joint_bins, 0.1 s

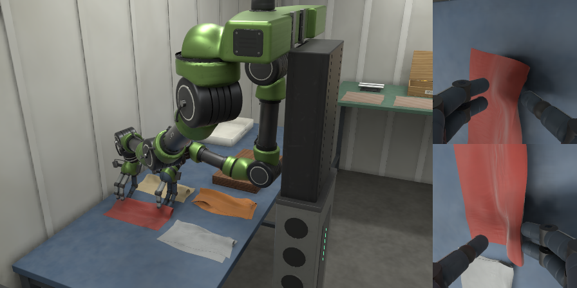R joints 5 -6 106 66 -96 96, 435 -95 912, 4 42 -90, -2 -90 -43, 36, tips 0 -27 146, 12 26 146, -12 26 147. L joints -34 45 40 10 -77 121, 612 -95 906, 3 46 -89, -1 -89 -46, 35, tips 0 27 146, 12 -26 147, -12 -26 147. Torso joints 698. Base. Camera -304 1018 1690, 39 -84 -38, -91 -42 -1

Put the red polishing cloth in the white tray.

124 129 138 116 127 141 72 128 128 128 128 128 128 128 128 128 130 122 144 135 121 127 71 128 128 128 128 128 128 128 128 128 128 128 128 128
